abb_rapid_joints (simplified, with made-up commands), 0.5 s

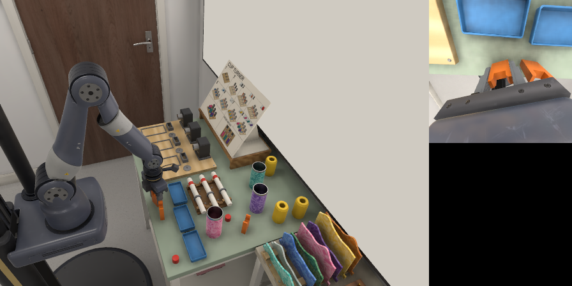R joints 0 32 118 0 29 -19, 369 1 36, 0 0 -100, 33 -94 0, 39. Torso joints 538. Base. Camera 260 -776 977, 31 70 -65, 93 -37 5
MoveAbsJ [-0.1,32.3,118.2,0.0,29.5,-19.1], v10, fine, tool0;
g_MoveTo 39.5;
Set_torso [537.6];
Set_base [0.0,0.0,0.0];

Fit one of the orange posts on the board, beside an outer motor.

MoveAbsJ [-1.7,29.2,117.2,-0.1,33.7,-17.6], v50, fine, tool0;
g_MoveTo 29.9;
